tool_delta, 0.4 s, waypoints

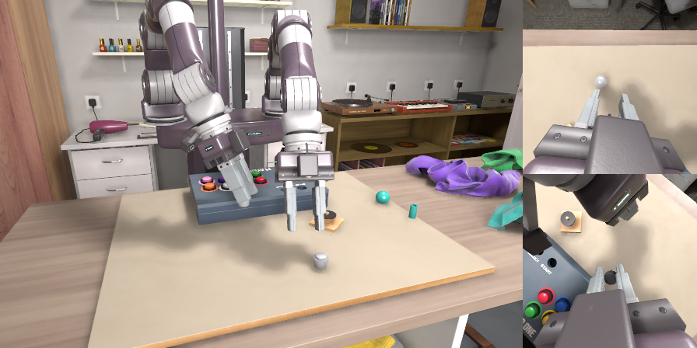R -30 257 597, 42 89 -17, -35 -1 -94, 24. L 76 277 508, 3 90 -43, -100 0 -8, 37. Base. Camera 353, 0 34 94, 100 0 0

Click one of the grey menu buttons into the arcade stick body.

R533408510514500475476 L531479524499503503500 B500500500
